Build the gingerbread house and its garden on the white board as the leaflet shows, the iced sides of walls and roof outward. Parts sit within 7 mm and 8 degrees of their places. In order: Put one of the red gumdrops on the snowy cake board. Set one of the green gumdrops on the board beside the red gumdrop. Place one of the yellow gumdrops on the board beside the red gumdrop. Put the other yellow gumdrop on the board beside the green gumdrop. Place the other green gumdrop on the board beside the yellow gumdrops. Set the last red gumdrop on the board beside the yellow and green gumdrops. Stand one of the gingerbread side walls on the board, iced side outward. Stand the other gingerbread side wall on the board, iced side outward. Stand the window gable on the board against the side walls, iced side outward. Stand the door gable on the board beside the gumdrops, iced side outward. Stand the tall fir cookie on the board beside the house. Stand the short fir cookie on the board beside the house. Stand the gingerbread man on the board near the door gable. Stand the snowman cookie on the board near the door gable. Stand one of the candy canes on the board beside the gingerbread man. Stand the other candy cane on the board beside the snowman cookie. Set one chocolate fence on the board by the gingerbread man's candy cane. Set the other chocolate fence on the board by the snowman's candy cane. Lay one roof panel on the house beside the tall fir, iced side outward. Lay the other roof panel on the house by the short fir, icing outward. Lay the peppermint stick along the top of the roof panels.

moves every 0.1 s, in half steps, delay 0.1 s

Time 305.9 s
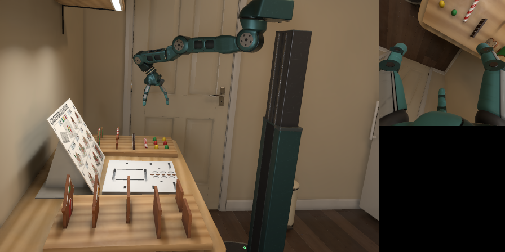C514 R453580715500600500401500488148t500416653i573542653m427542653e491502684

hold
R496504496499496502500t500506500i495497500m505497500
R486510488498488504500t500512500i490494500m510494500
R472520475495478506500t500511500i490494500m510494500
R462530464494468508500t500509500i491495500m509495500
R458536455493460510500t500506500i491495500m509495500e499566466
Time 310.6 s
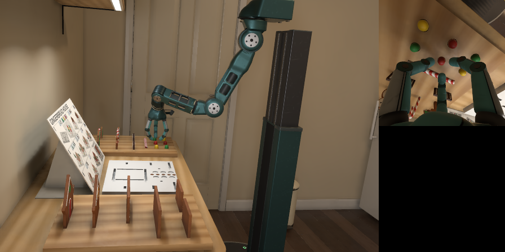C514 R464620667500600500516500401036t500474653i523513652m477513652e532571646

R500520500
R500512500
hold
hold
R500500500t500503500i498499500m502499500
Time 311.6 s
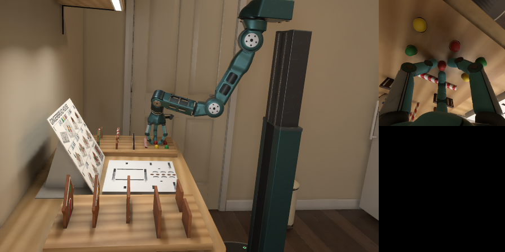C514 R464624667500600500516500401022t500482653i518510652m483510653e533571646

Rt500506500i496498500m504497500
Rt500506500i496498500m505497500
Rt500500499i496498500m505497500
Rt500503499i499499500m501499500
Rt500505498i497498498m504498498
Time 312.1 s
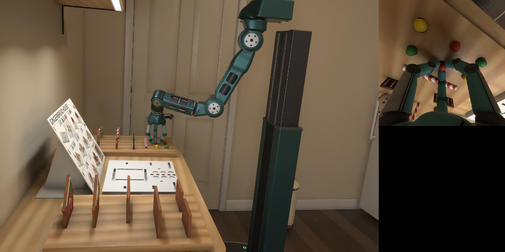C514 R464623667500600500516500401014t500486653i514508653m487508653e533571646

hold
hold
Rm503498498
hold
hold
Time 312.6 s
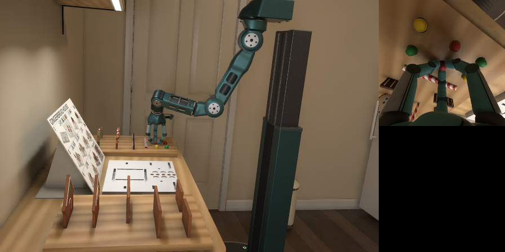C514 R464623667500600500516500401013t500487653i514508652m487508653e533571646

R501488498
R500476496
R496470485500494500500
R492470471500486500500
R487468445501474498500
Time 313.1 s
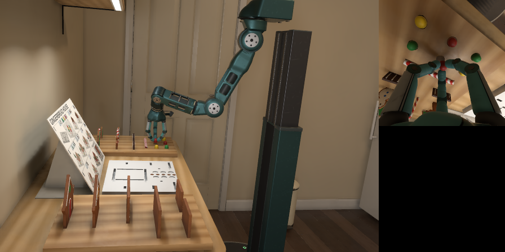C514 R463618664500600500521500402013t500488653i514508652m487508653e532571645

R484466420501464498500
R487470404500458500500
R492476398500458500500
R499484394501458498500
R501490394499458497500
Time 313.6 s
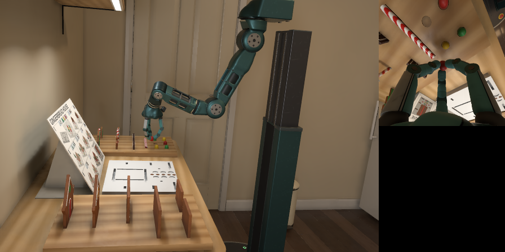C514 R461610638501600502556501417013t500488653i514508652m487508653e532570637

R506496394498458499500
R509500395498458499500
R512502394498458499500
R512502394498460499500
R514504395498460499500
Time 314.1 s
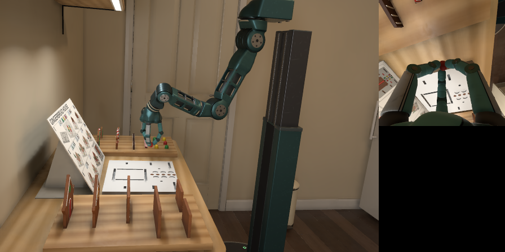C514 R463610609501600502584500445013t500488653i514508652m487508653e534569628

R516506394498460499500
R518508395498460499500
R520510396497460501500
R522512397497460501500
R524514398497460501500
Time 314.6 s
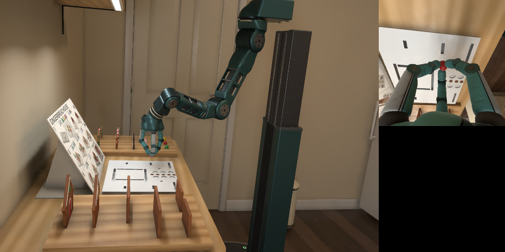C514 R469613580501600502598499481013t500488653i514508652m487508653e535567618

R523516404497462501500
R523518413497466501500
R520514427497472501500
R518512446497478501500
R511510465497486501500
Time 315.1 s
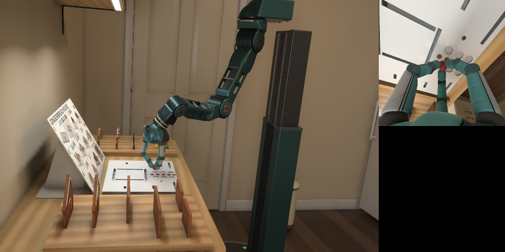C514 R475617558500600501599500511013t500488653i514508652m487508653e536564609

R506506479498490499500
R503502490
Rm504499498
hold
hold
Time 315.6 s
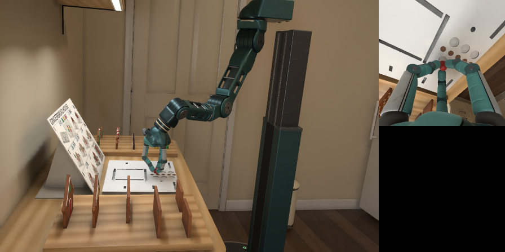C514 R476618555500600500599500515013t500488653i514508652m487508652e536563608

hold
R499508502499500502500
R498516504
R499518502
R500516500
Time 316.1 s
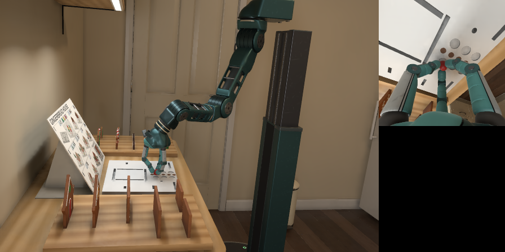C514 R475620556500600500599500515013t500488653i514508652m487508652e536563609

R500512500
R500510500
R500508500
R500506500
hold
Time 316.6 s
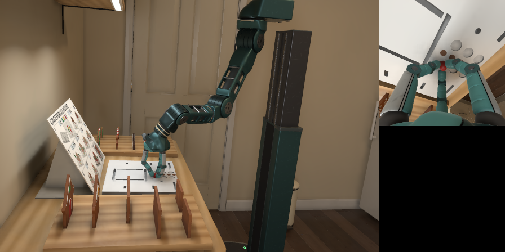C514 R475623555500600500599500515013t500488653i514508652m487508652e536563609

hold
Rt500502499m503499499
Rt500501500i499500500m501500500
Rt500499500i501500500m499500500
Rt500499500i501501500m499501500
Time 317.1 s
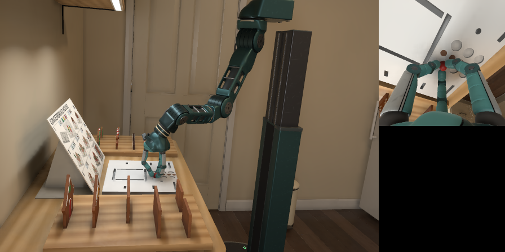C514 R475623555500600500599500515014t500487653i515509652m486508653e536563609

Rt500498500i502501500m498501500
Rt500498500i503501500m498501500
Rt500493500i505503500m495503500
Rt500491499i506503500m495503500
Rt500493499i503502500
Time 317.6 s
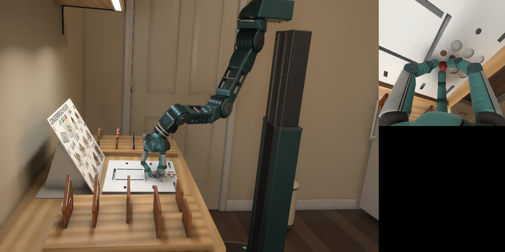C514 R475623555500600500599500515026t500480653i520511652m482510652e536563609

Ri501500500
hold
hold
R500484500
R499468502t500497500i502501500m497502500
R500460509500504500500
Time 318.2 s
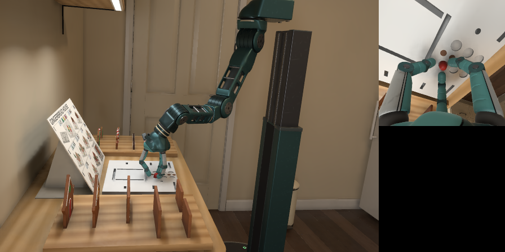C514 R475621555500600500599501515030t500476652i521512652m480512653e536564609

R500458522500510500500t500498500
R498462550501522498500
R498468577501534498500
R499476593499540497500
R497482601501540498500
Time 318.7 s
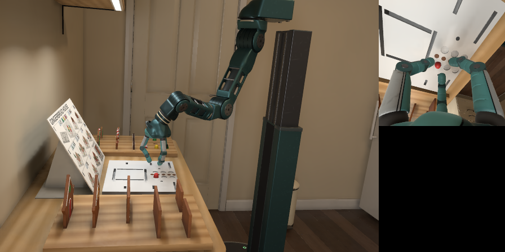C514 R475611568500600499600500495036t500474652i522513652m477513653e538567616

R498488604501540498500
R498494604501540498500
R498498604503538499500
R501500603502538501500
R501502603502538501500
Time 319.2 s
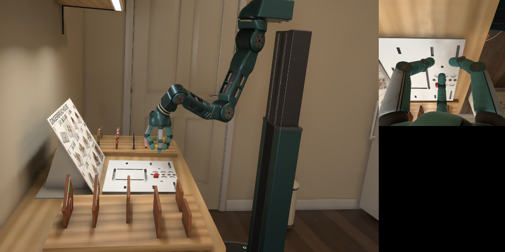C514 R474608597501600499591499459036t500474652i522513652m477513653e542572628

R502502604503538499500
R503504602503538499500
R505508603502538501500
R507510604502538501500
R509514600502536501500
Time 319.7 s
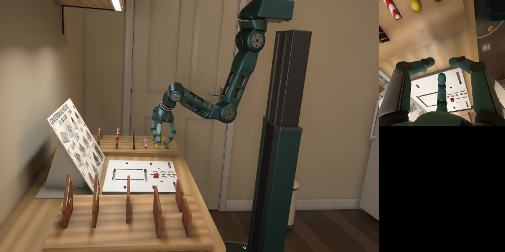C514 R475610625500600499570499429036t500474652i522513652m477513653e546575637

R512516593502534501500
R515518583502532501500
R515518570502528501500
R512518553502520501500
R510514534501514498500
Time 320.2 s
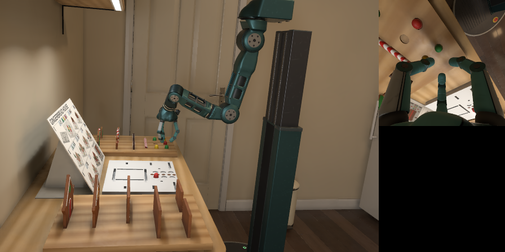C514 R479614648499600499546500411036t500474652i522513652m477513653e550576642

R508508520501508498500
R503502508
hold
hold
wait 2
R498514499
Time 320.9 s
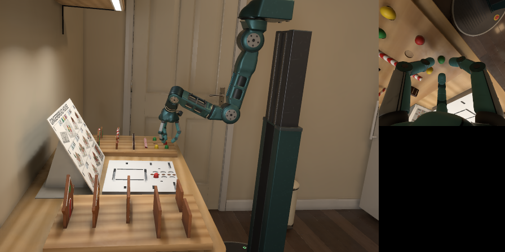C514 R480616652500600500542500409036t500474652i522513652m477513653e551576643

R495526497500502500500
R496530498
R498526499500500500500
R500520500
R500512500
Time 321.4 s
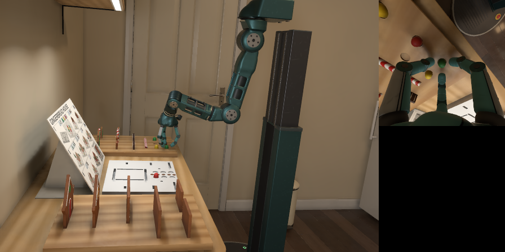C514 R479622652500600500541500409036t500474652i522513652m477513653e551576643

hold
hold
R500500500t500503500i498499500m503498500
Rt500505500i496498500m505497500
Rt500505500
Rt500505500i496498500m505497500
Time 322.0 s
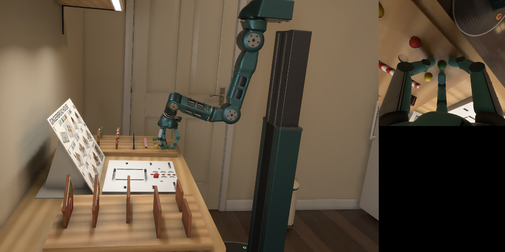C514 R479623652500600500541500409029t500477652i520512652m480511653e551576643

Rt500505500i496498500m505497500
Rt500505500i496498500m505497500
Rt500505500i496498500m505497500
Rt500505500i496498500m505497500
Rt500505500i496498500m505497500
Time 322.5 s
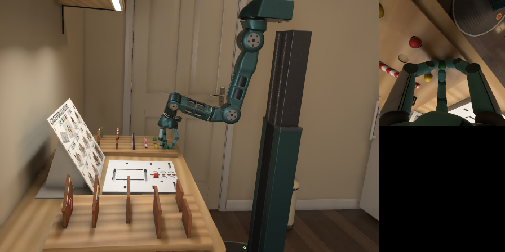C514 R479623652500600500541500409015t500485653i515509653m487508653e551576643

Rt500502499i497498499m503498498
Rt500502498i496498498m504498497
hold
hold
hold
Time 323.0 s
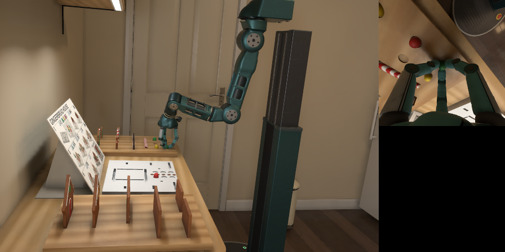C514 R479623652500600500541500409014t500485652i514508653m488507653e551576643

R500486500
R499474497
R497472483500492500500
R494476463501484498500
R488476434501474498500
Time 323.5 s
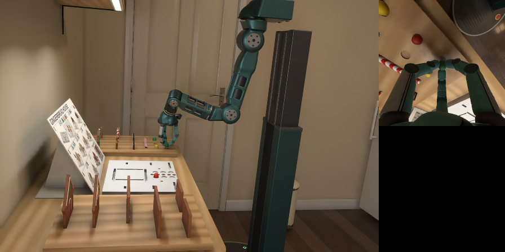C514 R479619649500600500545500411014t500485652i514508653m488507653e550576642

R484476410500466500500
R484480396498462499500
R486482393498462499500
R489488392500462500500
R490494390500462500500
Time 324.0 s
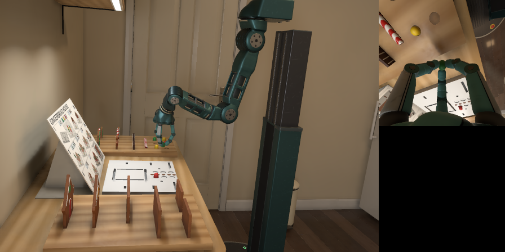C514 R475613623500600501571500430014t500485652i514508653m488507653e545574635

R490498390498462499500
R491500391498462499500
R494504390498460499500
R496508391497462501500
R498512396497464501500
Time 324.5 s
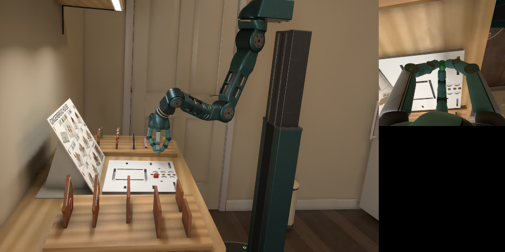C514 R473613593501600501592500461014t500485652i514508653m488507653e539570623

R499514402497466501500
R501516420497472501500
R503514439497478501500
R502510461499486502500
R501504476499492502500
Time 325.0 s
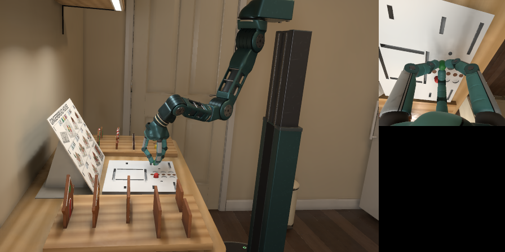C514 R473617571500600500599500487014t500485652i514508653m488507653e537566614

R501502489
hold
hold
hold
hold
R502510501
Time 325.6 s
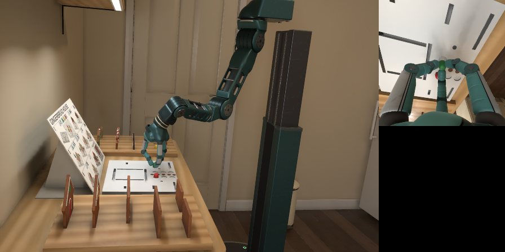C514 R473618568500600500599500489014t500485652i514508653m488507653e537566614

R503518499498498499500
R503520499
R502516501
R500512500
R500510500i497497498m502498499
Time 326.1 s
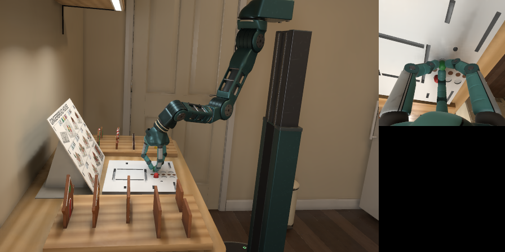C514 R474622568500600499599500490014t500485652i514508653m488507653e537567614

R500508500
R500506500
hold
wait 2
Rt500501500i498499499m501499499
Rt500499500i499500500m501500500
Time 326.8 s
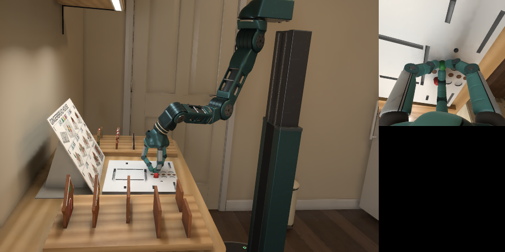C514 R474623568500600499599500489014t500485652i514508652m487507653e537567614

Ri501500500m499500500
Rt500498500i502501500m498501500
Rt500498500i502501500m498501500
Rt500497500i503502500m497502500
Rt500494500i505503500m494504500
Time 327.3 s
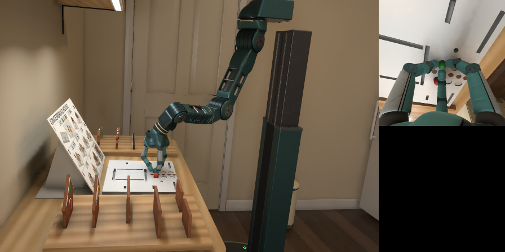C514 R474623568500600499599500489019t500483653i516509653m485508653e537567614

Ri504502500
hold
hold
hold
hold
R500486500
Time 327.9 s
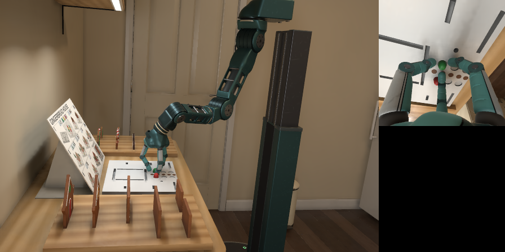C514 R474623568500600499599500489030t500477653i520512653m480512653e537567614

R499470502t500497500i502501500m498501500
R499460506500504500500
R497460516501510498500t500497500i502501500
R490462542501524498500
R486468569500536500500
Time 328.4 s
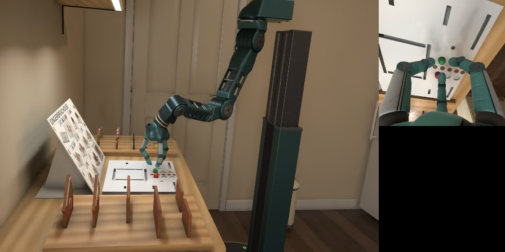C514 R473615571500600499599500484035t500474653i522513653m478513653e536567615

R483476588501544498500
R483480597501546498500
R484486599501546498500
R486492600503546499500
R486496600503544499500
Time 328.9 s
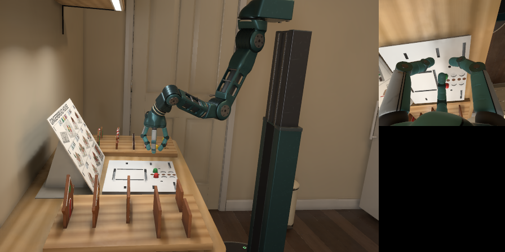C514 R469609596501600499583499445035t500474653i523513653m478513653e535569624

R489500599502544501500
R491504600502544501500
R492506601503544499500
R495510600503542499500
R497514597502542501500
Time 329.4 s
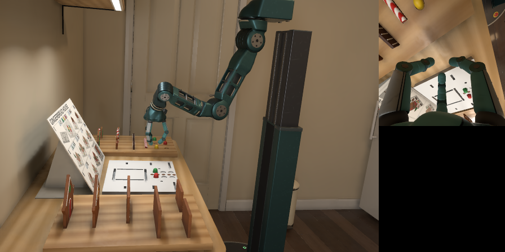C514 R466610624501600500553499415035t500474653i523513653m478513653e534570633

R501518592502540501500
R501520583502536501500
R503520566502528501500
R505518549500522500500
R504512533500516500500
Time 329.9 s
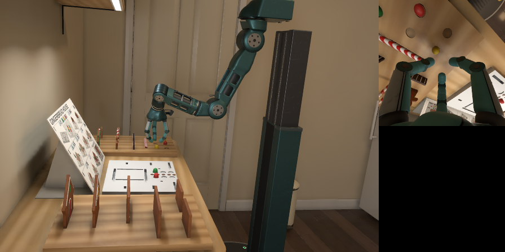C514 R467615646500600500523500403035t500474653i523513653m478513653e534571640

R504508520500508500500
R502504510
hold
hold
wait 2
R499512497502502501500
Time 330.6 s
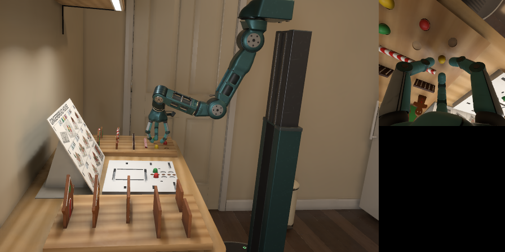C514 R467616650500600499517499402035t500474653i523513653m478513653e534571641

R499526497
R501530498
R500526500
R500518500
R499510502
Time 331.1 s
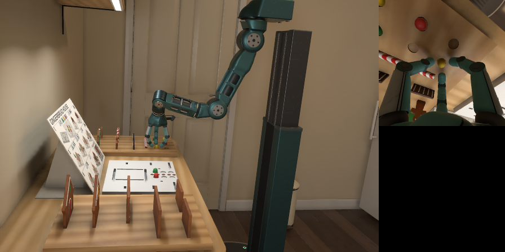C514 R467622650500600500516500401035t500474653i523513653m478513653e535572640

hold
hold
Rt500503500i497498500m503498500
Rt500505500i495497500m505497500
Rt500505500m505497500
Rt500505500i495497500m505497500
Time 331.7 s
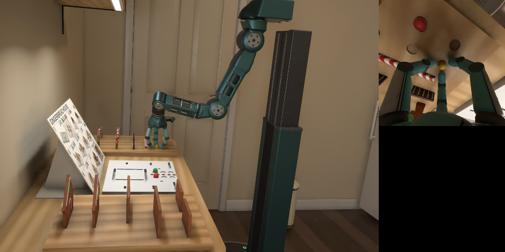C514 R467623650500600500516500401028t500477653i519511653m481511653e535572640

Rt500505500i495497500m505497500
Rt500505500i495497500m505497500
Rt500505500i495497499m506497499
Rt500505500i495497499m506497499
Rt500501499i498499499m502499499
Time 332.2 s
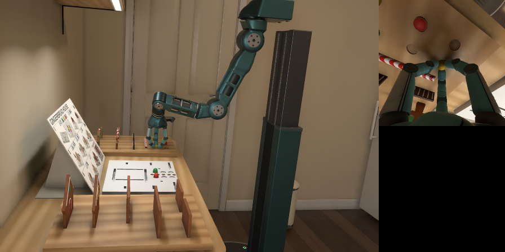C514 R467623650500600500516500401014t500484653i514508653m487507653e535572640

Rt500503498i495497497m504497497
hold
Ri496498498
Rm504498498
hold
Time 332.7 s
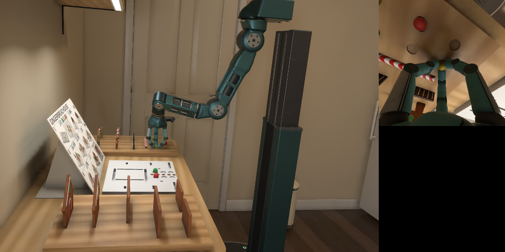C514 R467623650500600500516500401013t500484652i513508653m488507652e535572640

hold
R500488500
R502474496
R502472483501498498500
R501476462501494498500
R502478432501488498500
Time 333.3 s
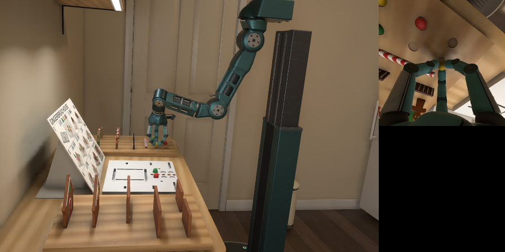C514 R467618647500600501517500402013t500484652i513508653m488507652e534571639

R507478410501484498500
R510480398500482500500
R511482392500480500500
R514486391500480500500
R517490393498482499500
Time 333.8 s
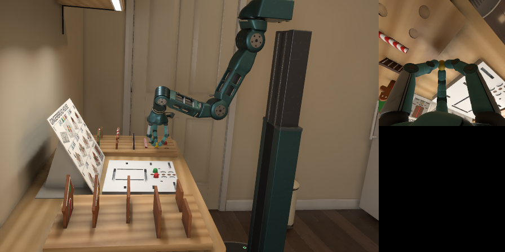C514 R469613621500600502533502406013t500484652i513508653m488507652e534570629

R517494393498482499500
R519496393499482497500
R522498393500482500500
R522500393500484500500
R524500393498486499500
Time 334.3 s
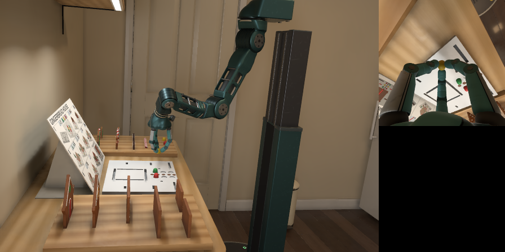C514 R475612591500600502549502413013t500484652i513508653m488507652e533565615

R525502394498486499500
R525510399498486499500
R521516408498488499500
R517520426497490501500
R513522442497492501500
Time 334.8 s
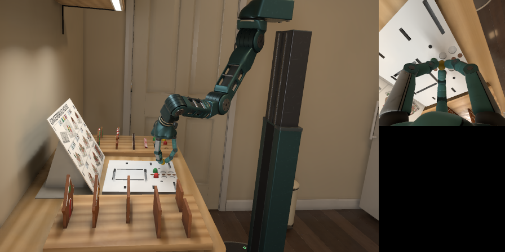C514 R481614564501600502559501420013t500484652i513508653m488507652e532557600

R507518463497494501500
R503510479
R500504491
hold
hold
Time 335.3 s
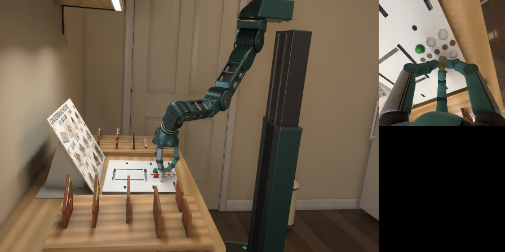C514 R483618557500600501562501422013t500484652i513508653m488507652e532553596

hold
hold
R504510500497498501500
R506518501
R504518500
R501514498
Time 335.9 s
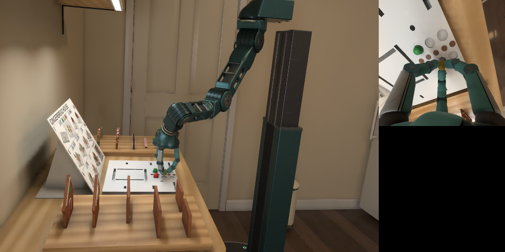C514 R484620557500600500563500422013t500484652i513508653m488507652e533555597

R500512500
R500508500i496497498m503498499
R500506500
R500506500
hold
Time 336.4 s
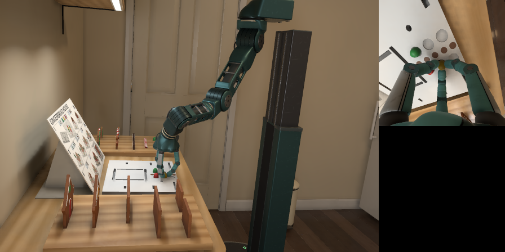C514 R484623557500600500563500422013t500484652i513508653m488507653e532554596

hold
Ri497498499m502498499
Rt500501500i499499500m501499500
Rt500499500i501500500m499500500
Rt500498500i501501500m499501500
Rt500498500i502501500m498501500
Rt500497500i502501500m498501500
Rt500495500i505503500m494504500
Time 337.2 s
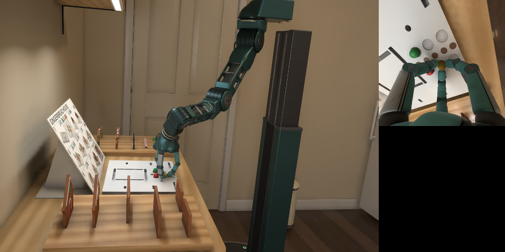C514 R484623557500600500563500422018t500482653i515509653m486508653e533554596

Rt500495500i505503500
hold
hold
hold
hold
R500482500
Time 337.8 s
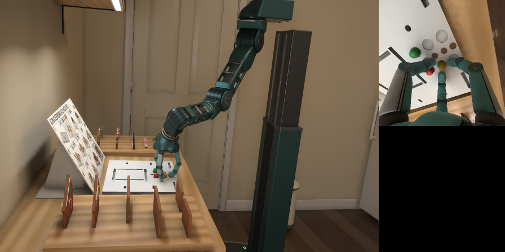C514 R484623557500600500563500422030t500477653i520512653m480511653e533554596

R499466502t500498500i502501500m498501500
R496458513500502500500t500497500i503502499m497502499
R492458530500504500500
R484464559501506498500
R477474587501510498500
